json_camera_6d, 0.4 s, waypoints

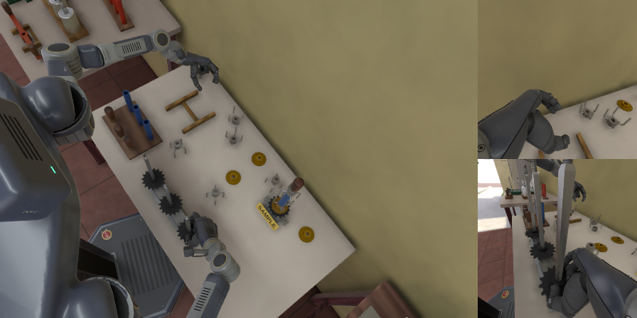R -169 235 1130, -64 23 74, 10 -92 37, 13, tips 17 27 107, 17 65 108, 6 46 63, -10 43 56, -22 42 51. L -117 -280 1272, 24 76 60, -82 49 -29, 51, tips 15 -14 125, 24 -79 125, 6 -80 126, -10 -40 66, -22 -39 59. Base. Camera 1946, 10 -38 -92
{"right": {"position": [-0.169, 0.235, 1.130], "rotation": [-0.765, -0.311, -0.564, 0.101, -0.923, 0.372], "gripper": 0.013, "thumb": [0.017, 0.027, 0.107], "index": [0.017, 0.065, 0.108], "middle": [0.006, 0.046, 0.063], "ring": [-0.010, 0.043, 0.056], "little": [-0.022, 0.042, 0.051]}, "left": {"position": [-0.117, -0.280, 1.272], "rotation": [0.518, 0.423, -0.743, -0.821, 0.489, -0.294], "gripper": 0.051, "thumb": [0.015, -0.014, 0.125], "index": [0.024, -0.079, 0.125], "middle": [0.006, -0.080, 0.126], "ring": [-0.010, -0.040, 0.066], "little": [-0.022, -0.039, 0.059]}, "base": [0.000, 0.000, 0.000]}

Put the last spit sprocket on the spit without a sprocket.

{"right": {"position": [-0.169, 0.237, 1.135], "rotation": [-0.767, -0.310, -0.562, 0.101, -0.923, 0.372], "gripper": 0.000, "thumb": [0.017, 0.029, 0.105], "index": [0.018, 0.063, 0.107], "middle": [0.006, 0.044, 0.064], "ring": [-0.010, 0.043, 0.056], "little": [-0.021, 0.040, 0.052]}, "left": {"position": [-0.117, -0.280, 1.272], "rotation": [0.518, 0.423, -0.743, -0.821, 0.489, -0.294], "gripper": 0.050, "thumb": [0.015, -0.014, 0.125], "index": [0.024, -0.079, 0.125], "middle": [0.006, -0.079, 0.126], "ring": [-0.010, -0.041, 0.066], "little": [-0.021, -0.039, 0.059]}, "base": [0.000, 0.000, 0.000]}
